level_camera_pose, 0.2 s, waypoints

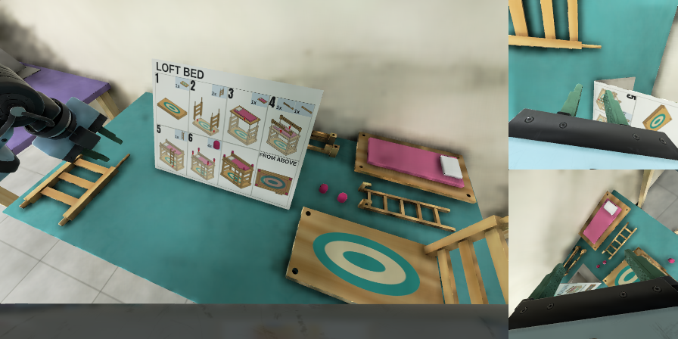R 366 95 222, 12 88 46, 53 34 -78, 110. L -345 360 335, 6 93 37, 49 -35 80, 40. Base. Head 0 53. Camera 505, 0 80 60, 100 0 0
R591524306512588546553534422110 L414590334506593537549465580040 B500500500 E500500

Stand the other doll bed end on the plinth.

L408593333499594534548471582040
